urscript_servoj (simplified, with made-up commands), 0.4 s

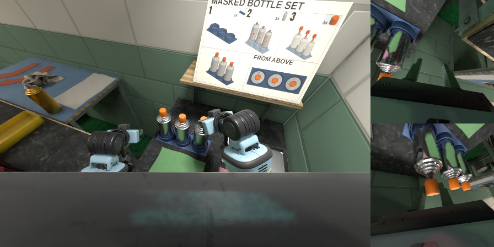R joints 20 -1 -21 130 7 -96 -1, 431 -81 223, 65 32 -69, -45 89 0, 32. L joints 6 2 -5 132 -2 -87 4, 422 235 155, 70 0 -72, 0 100 0, 50. Torso joints 519. Base. Camera 85 0 637, 63 0 -78, 0 -100 0
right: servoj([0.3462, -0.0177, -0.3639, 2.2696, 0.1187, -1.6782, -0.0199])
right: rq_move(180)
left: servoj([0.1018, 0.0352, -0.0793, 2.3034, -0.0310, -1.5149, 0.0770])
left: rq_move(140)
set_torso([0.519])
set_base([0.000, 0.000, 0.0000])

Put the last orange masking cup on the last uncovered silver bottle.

right: servoj([0.3215, -0.0084, -0.3668, 2.2566, 0.1168, -1.6395, -0.0229])
right: rq_move(192)
set_base([0.000, 0.000, -0.0002])
